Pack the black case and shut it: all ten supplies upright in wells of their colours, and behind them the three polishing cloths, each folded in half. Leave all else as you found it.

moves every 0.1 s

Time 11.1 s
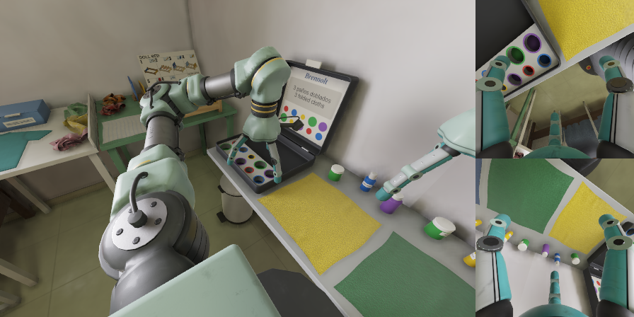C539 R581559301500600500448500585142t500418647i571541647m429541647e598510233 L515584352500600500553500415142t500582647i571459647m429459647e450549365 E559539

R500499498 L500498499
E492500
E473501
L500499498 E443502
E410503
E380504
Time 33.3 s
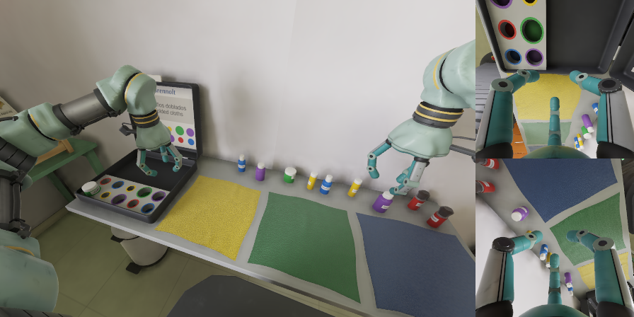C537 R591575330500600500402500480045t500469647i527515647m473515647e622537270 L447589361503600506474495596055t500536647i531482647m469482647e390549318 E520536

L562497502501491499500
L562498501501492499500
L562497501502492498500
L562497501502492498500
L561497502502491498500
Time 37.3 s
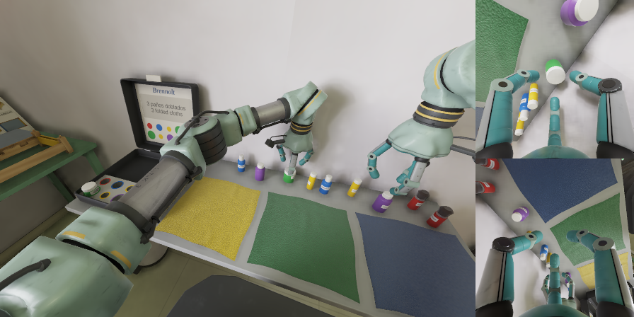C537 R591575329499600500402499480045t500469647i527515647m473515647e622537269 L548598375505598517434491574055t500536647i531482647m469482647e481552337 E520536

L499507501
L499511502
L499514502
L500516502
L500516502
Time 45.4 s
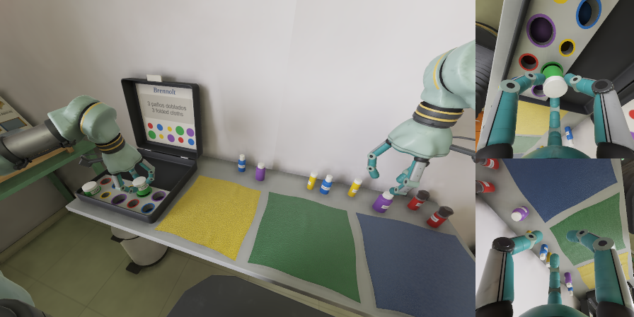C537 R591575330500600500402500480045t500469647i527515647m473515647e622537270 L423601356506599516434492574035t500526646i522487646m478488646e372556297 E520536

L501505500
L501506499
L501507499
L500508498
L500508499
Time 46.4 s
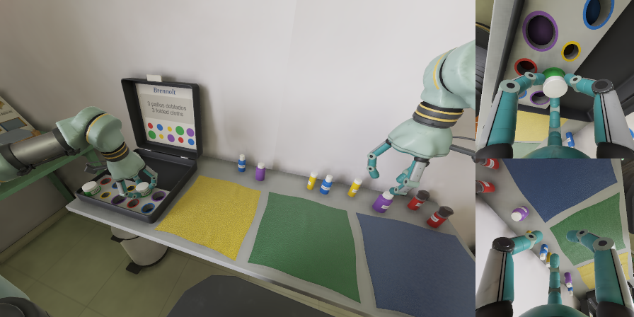C537 R591575330500600500402500480045t500469647i527515647m473515647e622537270 L423607356506599516433492574035t500526646i522487646m478488646e371557296 E520536

L500500499
hold
L500500499
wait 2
Lt500492497i490506496m510506496
Lt500497499i496502499m504502499
Lt500501500i501500500m499500500
Lt500502500i502499500m498499500
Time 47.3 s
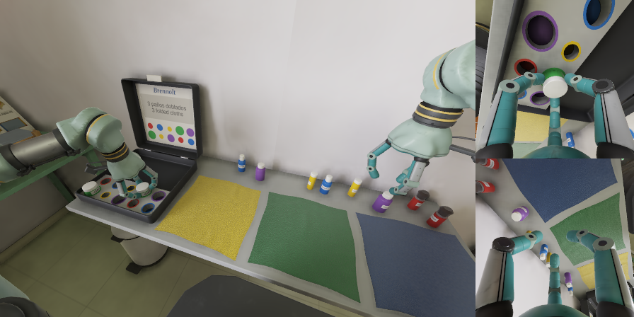C537 R591575330500600500402500480045t500469647i527515647m473515647e622537270 L423607357506598516434492574037t500527646i523487647m477487647e371557296 E520536

Lt500503500i503498500m498498500
Lt500504500i504498500m497498500
Lt500505500i505497500m496497500
hold
Li502499500
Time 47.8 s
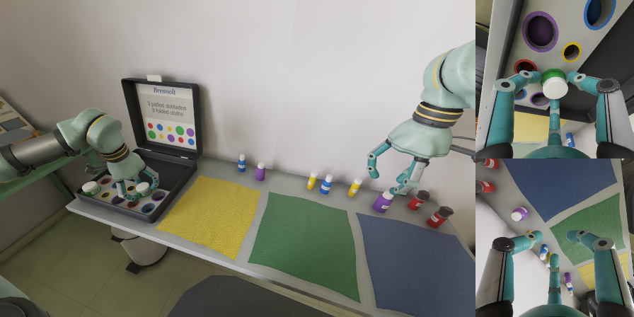C537 R591575330500600500402500480045t500469647i527515647m473515647e622537270 L423608356506599516434492574049t500533647i528483647m472484647e371557296 E520536

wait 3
L501494499t500498500i497502499m503502499
L501490498t500494499i493504498m508505498
L501480499t500498499i497502499m503502499
L501472499t500500501i501500501m499499501
L503460500t500502501
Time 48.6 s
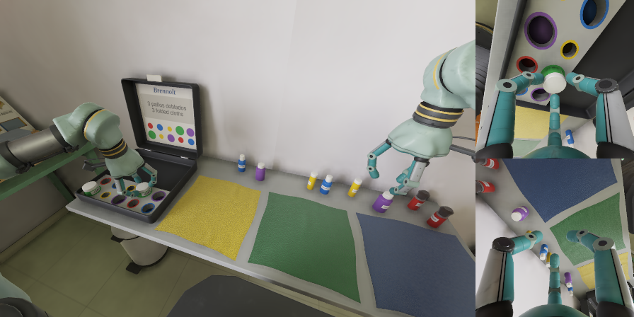C537 R591575330500600500402500480045t500469647i527515647m473515647e622537270 L423603356506598516434492574042t500530646i525486646m476486646e372556297 E520536

L508454501i502499501
L520457506
L534465511m499500500
L546477515
L553486518e535491544
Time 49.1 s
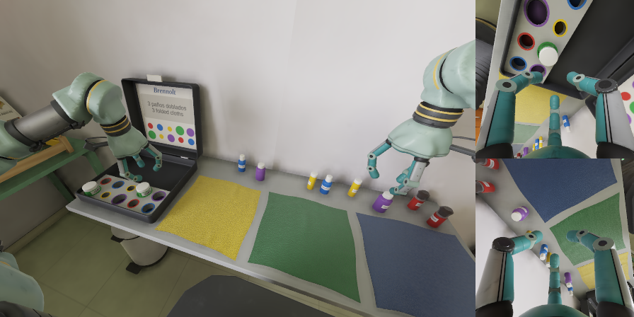C537 R591575330500600500402500480045t500469647i527515647m473515647e622537270 L432589360506598516434492574045t500531647i526485647m473485647e378553306 E520536

L555493519e538492543
L556495519
L556496519
L557496519
L557496519
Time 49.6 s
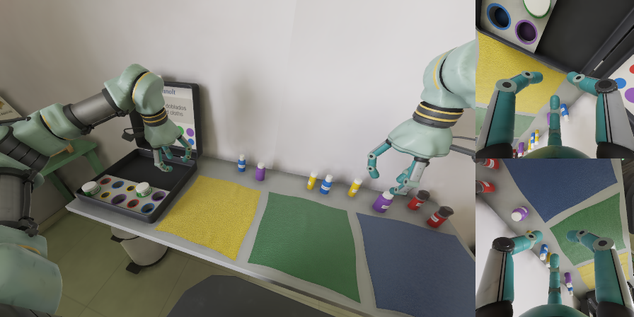C537 R591575330500600500402500480045t500469647i527515647m473515647e622537270 L453587367506599516433492574046t500531647i527485647m473485647e393550322 E520536

L557497519
L556497519
L556497519
L556496519
L556496519
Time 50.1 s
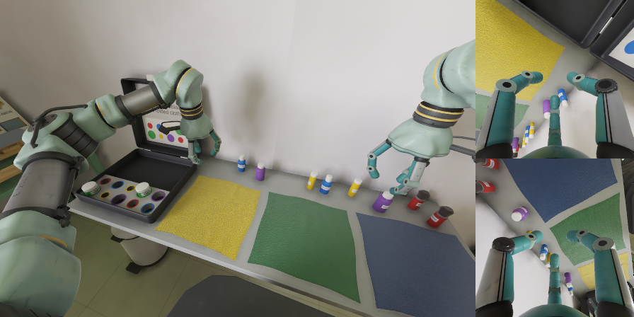C537 R591575329500600500402500480045t500469647i527515647m473515647e622537270 L475587375506599516434492574046t500531647i527485647m473485647e412548333 E520536

L556498519
L555501520
L552507522
L547513524501499500500
L538518523
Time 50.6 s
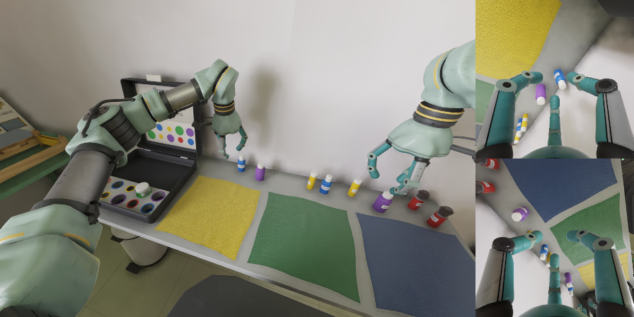C537 R591575329500600500402500480045t500469647i527515647m473515647e622537270 L495588384505599516433492574046t500531647i527485647m473485647e433547340 E520536

L529520520
L519517515
L512512510
hold
L502503502
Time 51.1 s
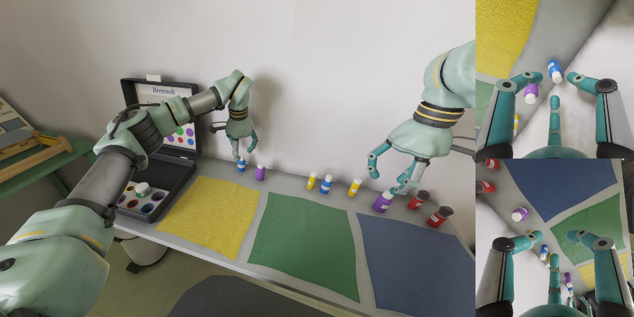C537 R591575329500600500402500480045t500469647i527515647m473515647e622537269 L504594390505599516433491574046t500531647i527485647m473485647e443551342 E520536

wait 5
L499498499
hold
hold
L499500499
L499502499
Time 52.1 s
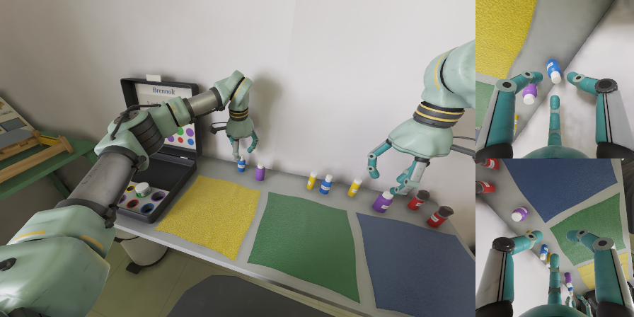C537 R591575329500600500402500480045t500469647i527515647m473515647e622537269 L504595390505598517433491574046t500531647i527485647m473485647e443551342 E520536

L499506499
L500509500
L500514501
L501517502501501500500
L501520502
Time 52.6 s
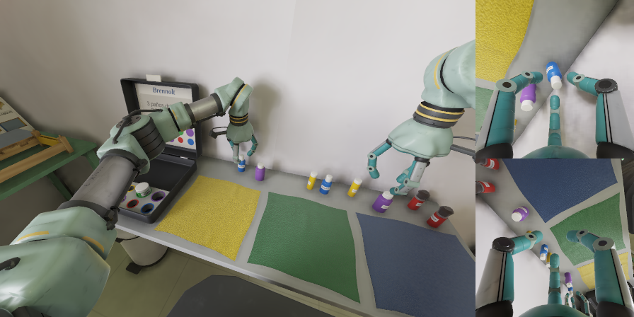C537 R591575329500600500402500480045t500469647i527515647m473515647e622537269 L504600391505598517433491574046t500531647i527485647m473485647e443554342 E520536

L501520502
L501518501
L500516501
L500511501
L500507500
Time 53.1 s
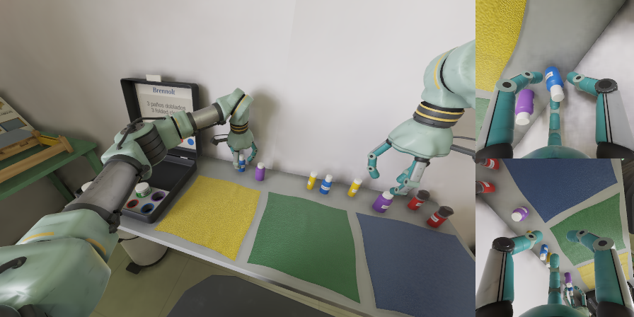C537 R591575329500600500402500480045t500469647i527515647m473515647e622537269 L504607392505598517434491574046t500531647i527485647m473485647e443558342 E520536

L500503500
hold
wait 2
Lt500494500i495502500m505503500
hold
Lt500494500i495503500m505503500
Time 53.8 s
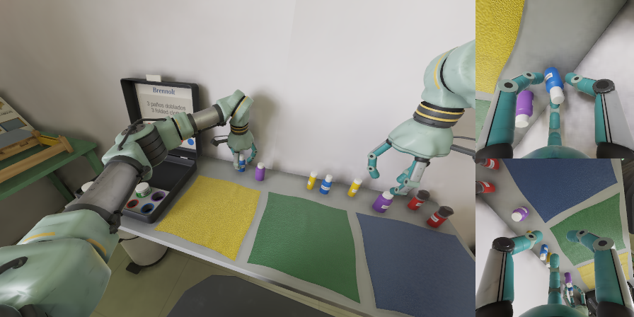C537 R591575329500600500402500480045t500469647i527515647m473515647e622537269 L504608392505598517434491574038t500527647i523486647m476486647e443559342 E520536

Lt500494500i495503500m505503500
Lt500495500i496503500m505503500
Lt500494500i495503500m505503500
Lt500497500i495503500m506503500
Lt500497498i496502498m505502498
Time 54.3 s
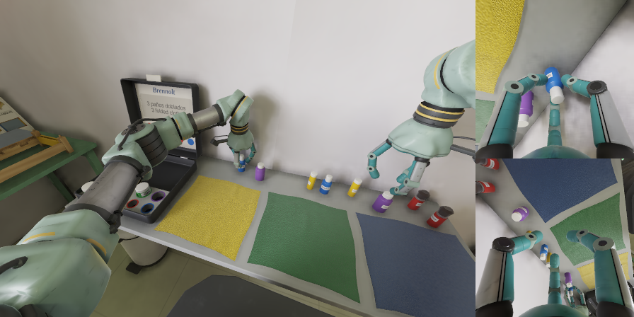C537 R591575329500600500402500480045t500469647i527515647m473515647e622537269 L504607392506598517434491574027t500521648i519489648m481489648e443559342 E520536

Lt500493496i491505495m510505495
Lt500488494i486508492m514508491
Lm514509492
hold
Lm513508493
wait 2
L499495498
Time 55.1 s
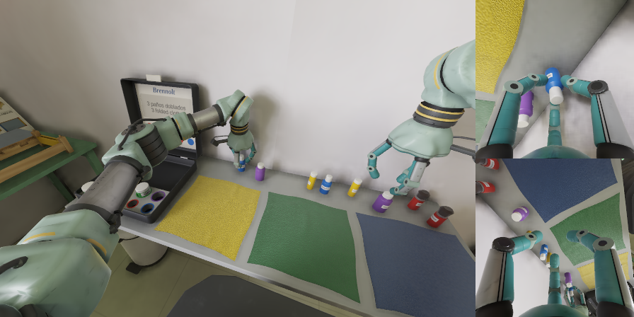C537 R591575329500600500402500480045t500469647i527515647m473515647e622537269 L504608392505598517434491574024t500520646i518490646m482490646e443559342 E520536

L499490498
L499481497
L499471496
L497460494
L494452491
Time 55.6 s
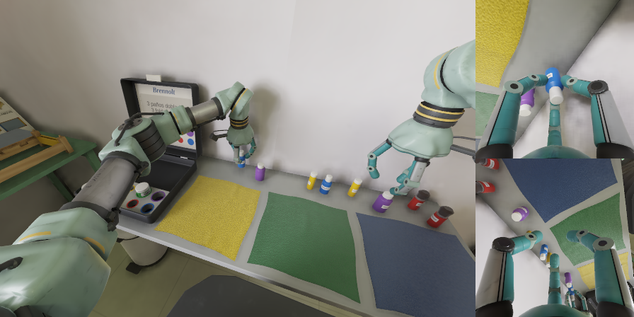C537 R591575329500600500402500480045t500469647i527515647m473515647e622537269 L504600392506598517433491574024t500520646i518490646m482490646e443554342 E520536

L483453487
L470460483
L457473479499500500500
L449485477
L445493477
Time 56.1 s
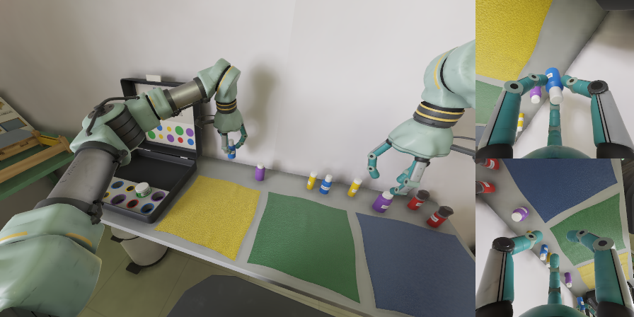C537 R591575329499600500402499480045t500469647i527515647m473515647e622537269 L493587386506598517434491574024t500520646i518490646m482490646e431546340 E520536

L443497477
L443498477
L443498477
L442498478
L442499479
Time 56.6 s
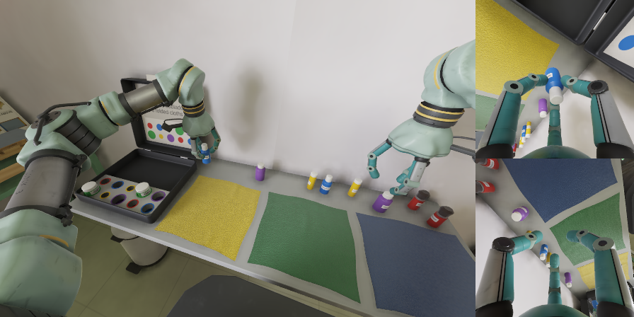C537 R591575329499600500402499480045t500469647i527515647m473515647e622537270 L471586377506598517434491574024t500520646i518490646m482490646e409547332 E520536

L441499481
L441499483
L441499485
L441499486
L440499488
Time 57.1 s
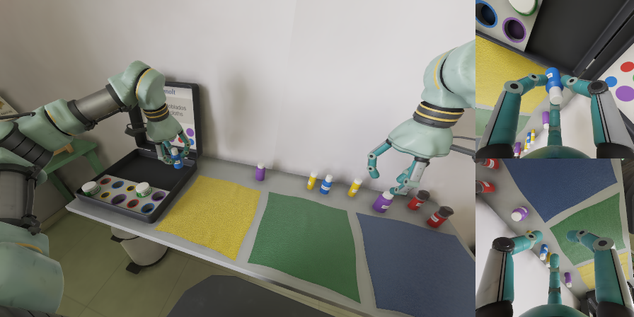C537 R591575329500600500402500480045t500469647i527515647m473515647e622537270 L448586372506598517434491574024t500520646i518490646m482490646e391549320 E520536

L440499489
L440499490
L440499491
L440499492
L440499493
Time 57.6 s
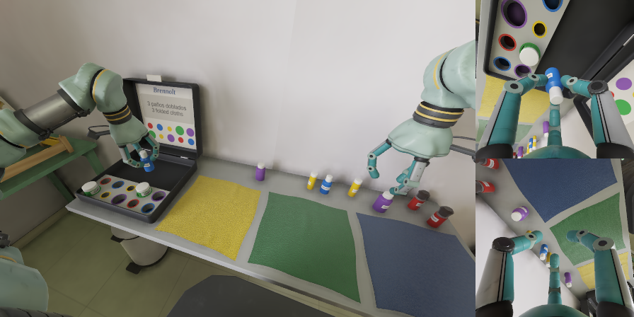C537 R591575330500600500402500480045t500469647i527515647m473515647e622537270 L424587368506598517434491574024t500520646i518490646m482490646e379551307 E520536

L440500492
L441501492t500490496m513508494
L444508492
L450516493
L464525495
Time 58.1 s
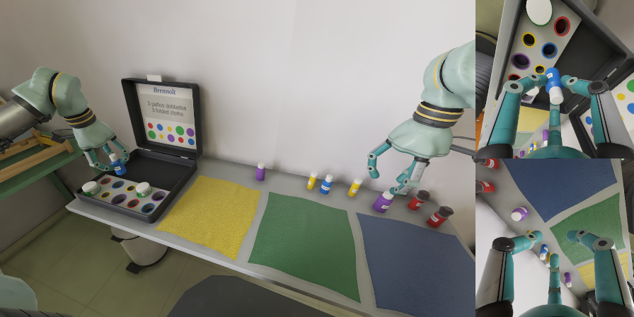C537 R591575330500600500402500480045t500469647i527515647m473515647e622537270 L402589366506598517434492574024t500520646i518490646m482490646e371554295 E520536

L479529496
L491525498
L497518498
L500510499
hold
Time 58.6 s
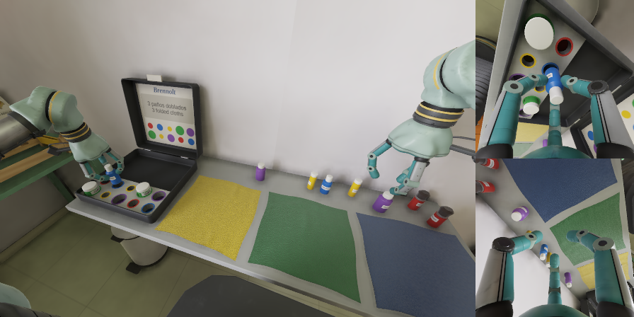C537 R591575330500600500402500480045t500469647i527515647m473515647e622537270 L396598366506598517434491574024t500520646i518490646m482490646e369555291 E520536

Li486508493
hold
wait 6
L502498498
L502499498
L502501498
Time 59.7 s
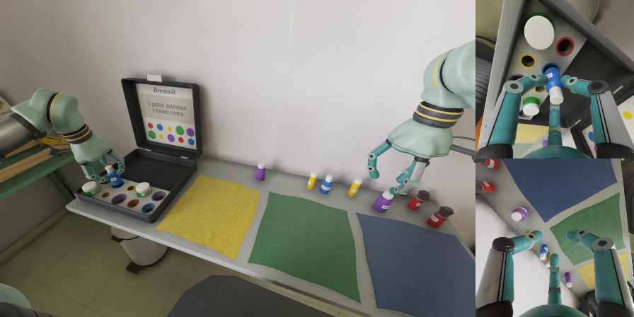C537 R591575330500600500402500480045t500469647i527515647m473515647e622537270 L397599366506598517434491574024t500520646i518490646m482490646e369555291 E520536

L502503498
L501505498
L501506498
L500507498
L501508499
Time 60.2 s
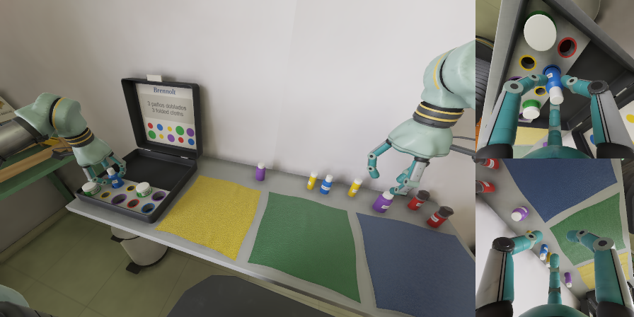C537 R591575330500600500402500480045t500469647i527515647m473515647e622537270 L397602365506598517434491574024t500520646i518490646m482490646e369556291 E520536

L501509499
L501509499
L501507499
L500506499
hold
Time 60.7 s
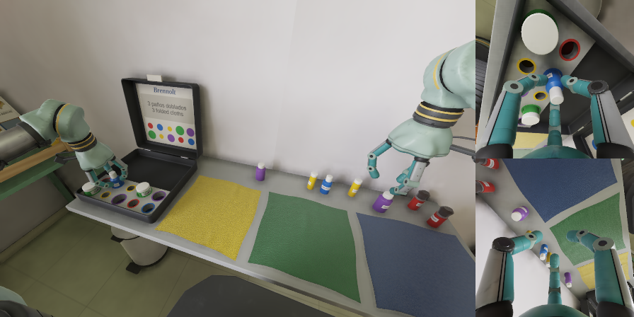C537 R591575330500600500402500480045t500469647i527515647m473515647e622537270 L397606365506598517434491574024t500520646i518490646m482490647e368556290 E520536

L501502499
hold
hold
Li486509492
hold
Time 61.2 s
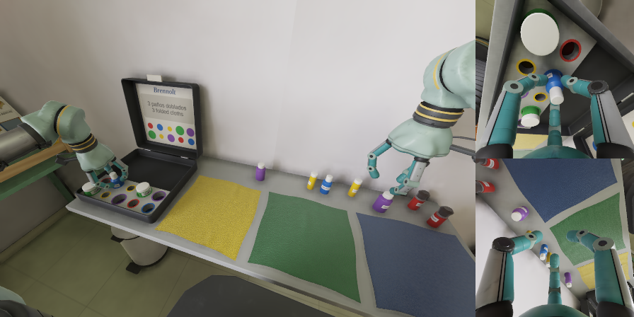C537 R591575330500600500402500480045t500469647i527515647m473515647e622537270 L397606365506598517434491574024t500520646i518490646m482490647e368556290 E520536

hold
Lt500495498i493504497m507504497
Lt500499500i500500501m501500500
Lt500501500i501499500m499499500
Lt500502500i502499500m498499500
L500499498t500504499i503498499m497498499
Lt500506500i505497500m494497500
Lm495497500
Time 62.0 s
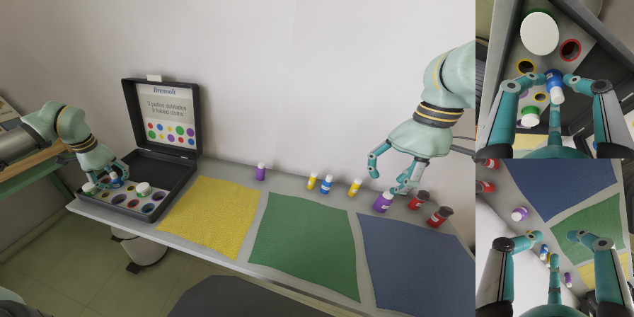C537 R591575330500600500402500480045t500469647i527515647m473515647e622537270 L397606365506598517434491574034t500525646i522488646m478488646e368556290 E520536

Lm497498500
Li501499500
Lt500501500
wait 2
L501495499t500505500i504497500m496497500
L501490499
L501480499
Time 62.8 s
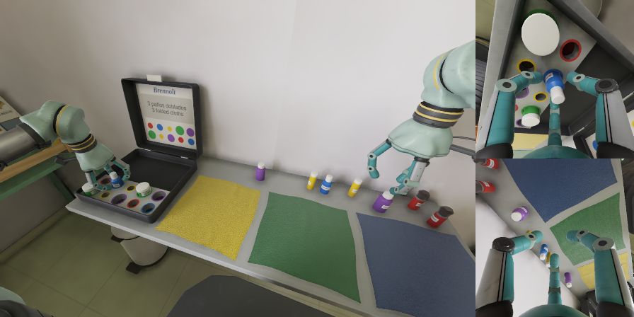C537 R591575330500600500402500480045t500469647i527515647m473515647e622537270 L397606365506598517434491574047t500532647i527484647m473484647e368556290 E520536

L501471499t500501500
L502459500
L506452500
L518454501
L533462502
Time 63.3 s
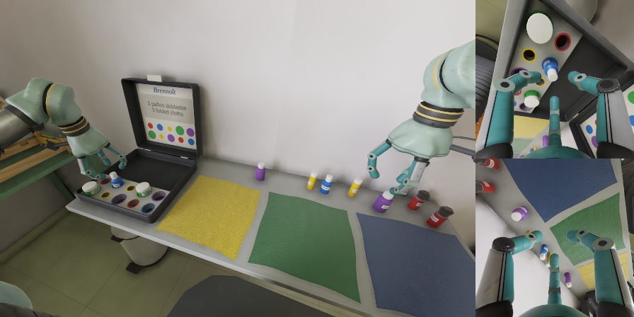C537 R591575330500600500402500480045t500469647i527515647m473515647e622537270 L398592366506598517434491574050t500533647i528483647m471483647e370554293 E520536

L547476503500500500500
L555486504
L559494504
L560497504
L561498504e524494532
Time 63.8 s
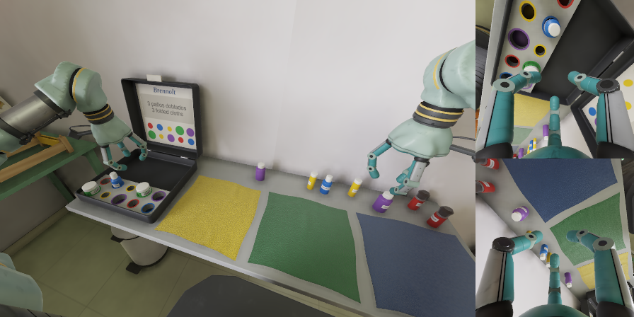C537 R591575330500600500402500480045t500469647i527515647m473515647e622537270 L418586367506598517434491574050t500533647i528483647m471483647e376552304 E520536

L561498504
L561498504
L561498504
L561498504
L561498504
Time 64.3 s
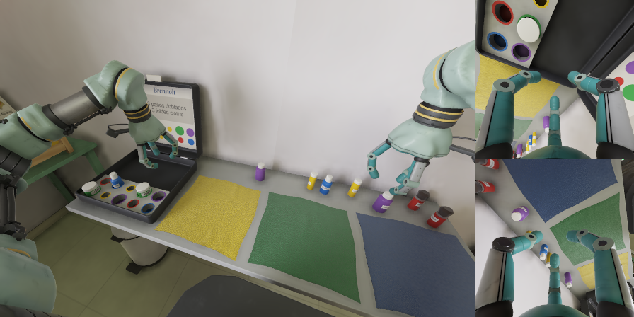C537 R591575330500600500402500480045t500469647i527515647m473515647e622537270 L442586370505598517434491574050t500533647i528483647m471483647e387550317 E520536

L561498504
L561498504
L561498504
L560498504
L560498504
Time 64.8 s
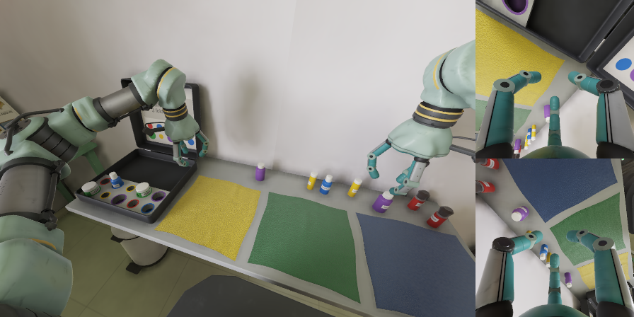C537 R591575329500600500402500480045t500469647i527515647m473515647e622537270 L465586372505598517434491574050t500533647i528483647m471483647e403549329 E520536

L560498504
L561499503
L561499504
L561499504
L560499504
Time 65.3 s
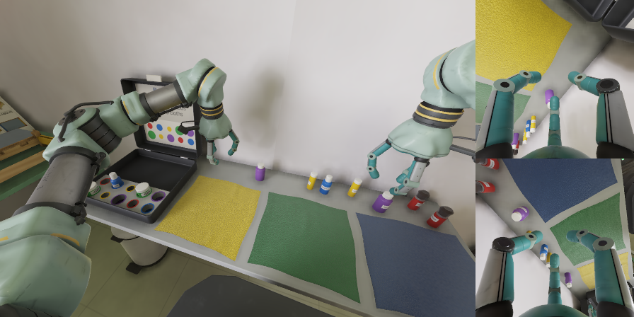C537 R591575329500600500402500480045t500469647i527515647m473515647e622537270 L489586374505598516434491574050t500533647i528483647m471483647e423548338 E520536

L560500505499500500500
L559503506497500501500
L557508509496500501500
L553514510495500502500
L545517511494500502500
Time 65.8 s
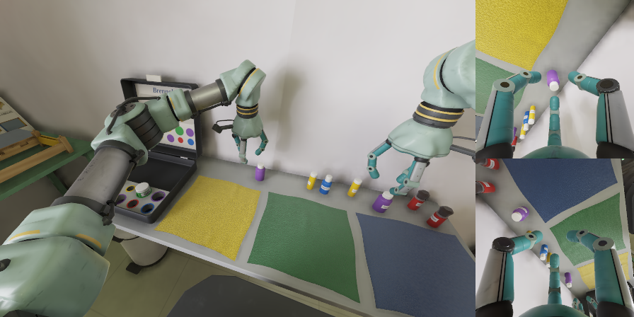C537 R591575329500600500402500480045t500469647i527515647m473515647e622537270 L511588377504599512434494574050t500533647i528483647m471483647e446547342 E520536

L536519511494500502500
L525516509495500501500
L516512506
L508506503498500500500
hold
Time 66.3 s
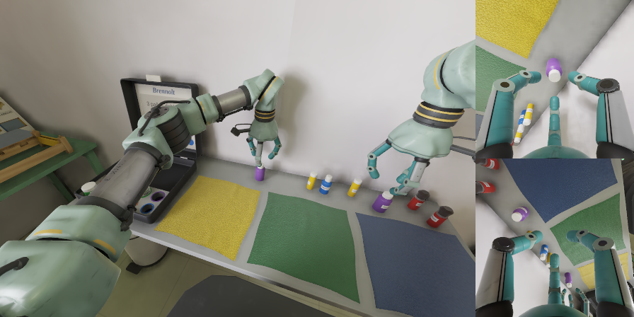C537 R591575329499600500402499480045t500469647i527515647m473515647e622537269 L522594380502600506434497575050t500533647i528483647m471483647e460548342 E520536

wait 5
L498499499
hold
hold
L498499499
hold
hold
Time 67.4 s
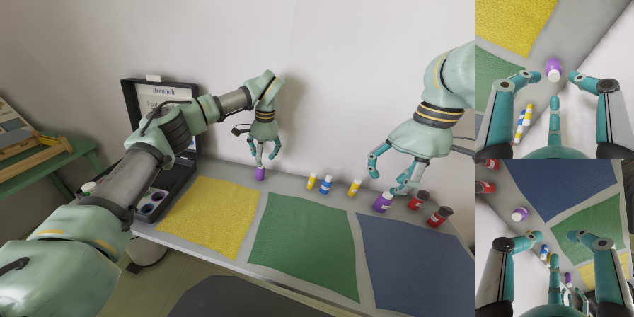C537 R591575329499600500402499480045t500469647i527515647m473515647e622537269 L522595380502600505434498575050t500533647i528483647m471483647e460549342 E520536

L499500499
L499502499
L499505499
L499509499
L499513499
L499516499
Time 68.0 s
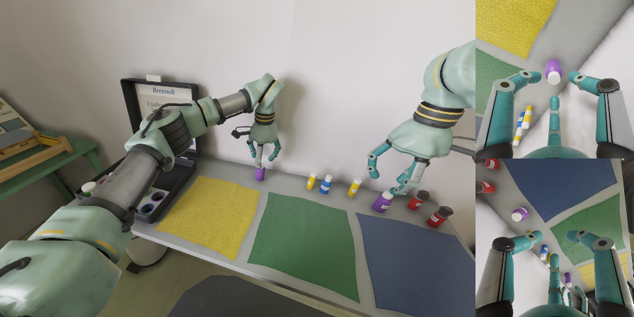C537 R591575329499600500402499480045t500469647i527515647m473515647e622537269 L522597380502600505434498575050t500533647i528483647m471483647e460550342 E520536

L499518499
L499518499
L499517499
L499515498
L499510499
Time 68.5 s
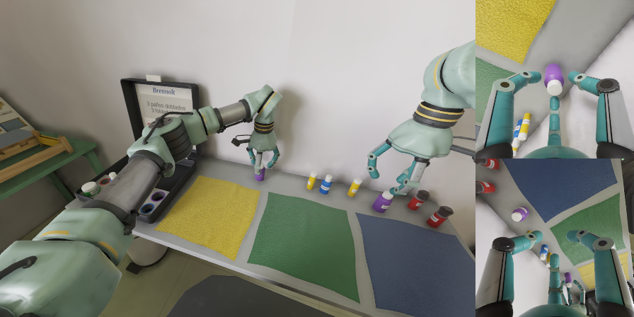C537 R591575329499600500402499480045t500469647i527515647m473515647e622537269 L522604380502600505434498575050t500533647i528483647m471483647e460555342 E520536

L500507499
hold
hold
hold
hold
Lt500495500i496503500m504503500
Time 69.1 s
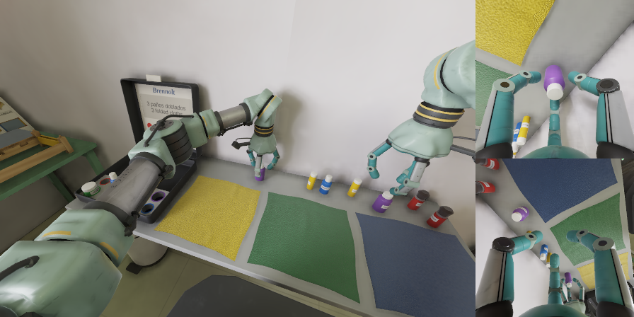C537 R591575329499600500402499480045t500469647i527515647m473515647e622537269 L522607380502600505434498575050t500533647i528483647m472483647e460556342 E520536

hold
Lt500495500i496503500m504503500
Lt500495500i496502500m504502500
Lt500495500i496502500m504502500
Lt500495500i496502500m504502500
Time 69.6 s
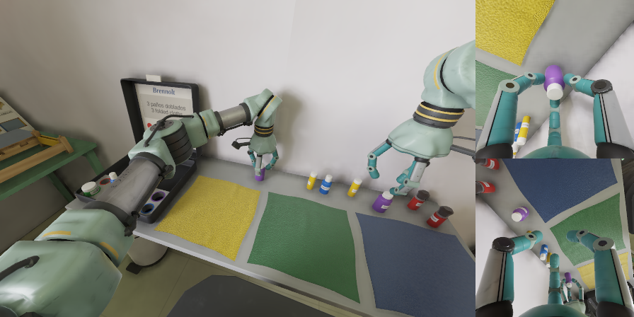C537 R591575329499600500402499480045t500469647i527515647m473515647e622537269 L522607380502600505434498575035t500525647i522487647m478487647e460556342 E520536

Lt500495500i496503500m504502500
Lt500500499i500501500m504502500
Lt500497499i496502499m503502499
Lt500492497i491505496m508505496
Lt500490497i489506495m509505496
Lm509505496
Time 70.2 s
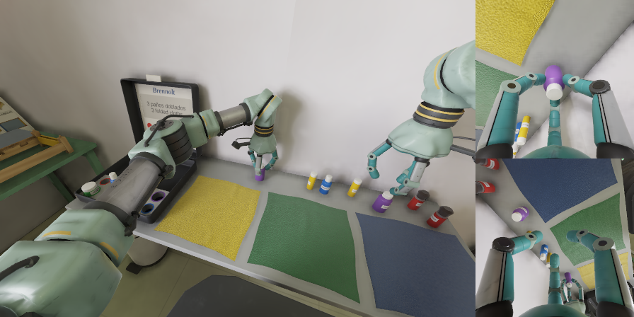C537 R591575329499600500402499480045t500469647i527515647m473515647e622537269 L522607380502600505434498575031t500523647i521488647m480488647e460556342 E520536

hold
Lt500492497
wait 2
L498495498
L498490498
L498480497
L498471497
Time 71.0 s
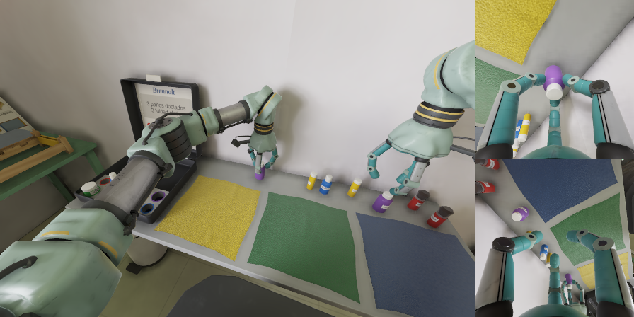C537 R591575329499600500402499480045t500469647i527515647m473515647e622537269 L521603380502600505434498575031t500522647i521488647m480488647e459555342 E520536

L497459496
L493452495
L481453491
L468460488
L455473485
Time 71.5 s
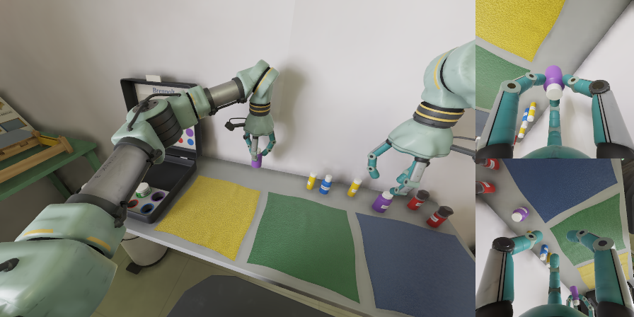C537 R591575329499600500402499480045t500469647i527515647m473515647e622537269 L516587378502600505434497575031t500522647i521488647m480488647e455545342 E520536

L446484484
L442493483e445503497
L440497483i489507495m510506495e445507495
L441498483t500491496i488508494m511507495
L441498483t500492497i489507495m509506496
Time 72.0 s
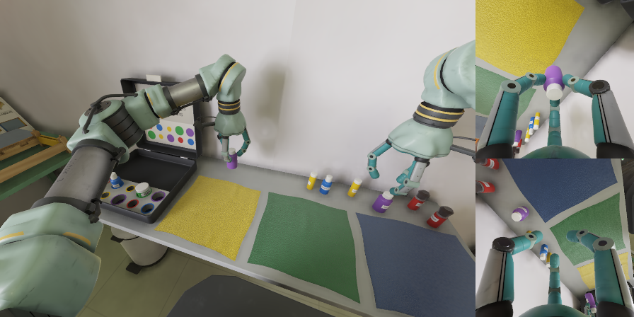C537 R591575329499600500402499480045t500469647i527515647m473515647e622537269 L494585372502600506434497575030t500522647i521488647m480489646e433545340 E520536

L441498483t500491496i488508494m511506495
L440499483t500492497i490507496m509505496
L441498483
L441498483
L441498483
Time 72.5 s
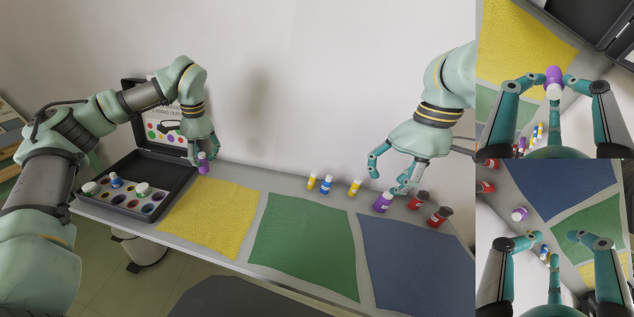C537 R591575329499600500402500480045t500469647i527515647m473515647e622537270 L471585366502600506434498575030t500522647i521488647m480488646e411546333 E520536

L441499483
L441499483
L441498483
L442498483
L442498483
